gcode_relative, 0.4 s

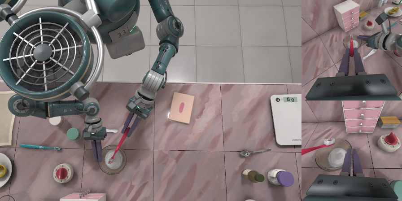R 363 -398 48, 61 -55 -57, -73 -68 -12, 5. L 382 -240 162, 17 -76 -63, -98 -22 0, 13. Camera 513 -226 1012, -18 15 -97, 70 72 -2

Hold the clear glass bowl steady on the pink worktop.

T1 G91 G1 X0.0 Y0.0 Z0.0 A0.0 B0.0 C0.0 S0.0
T2 G91 G1 X-0.7 Y-1.0 Z-12.0 A0.7 B0.0 C0.0 S7.8
